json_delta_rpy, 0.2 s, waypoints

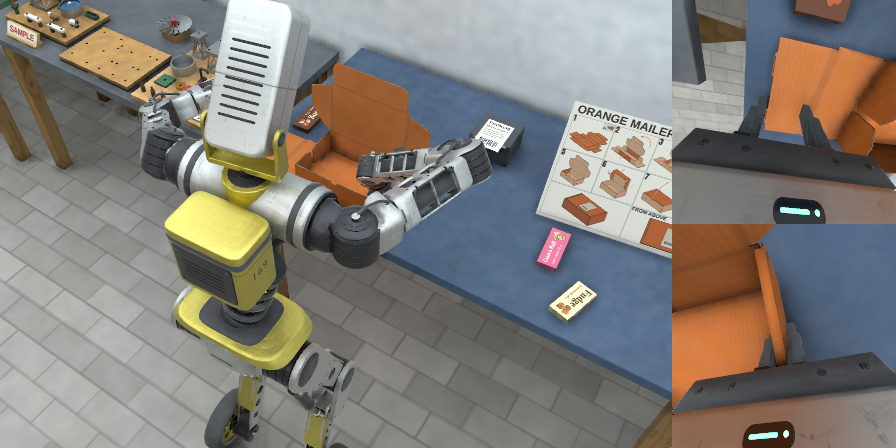R 478 -89 27, 53 -3 -85, -6 -100 0, 9. L 495 296 48, -1 -9 -100, -7 -99 9, 46. Base. Camera -628 -593 1285, 56 34 -75, 51 -86 -1

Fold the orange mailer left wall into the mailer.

{"right": {"position": {"x": 0.9, "y": -2.4, "z": -5.0}, "rotation": {"roll": -0.2, "pitch": 0.0, "yaw": -0.1}, "grip": 0.04}, "left": {"position": {"x": 0.9, "y": 0.2, "z": -23.9}, "rotation": {"roll": 0.1, "pitch": -0.1, "yaw": 0.0}}}
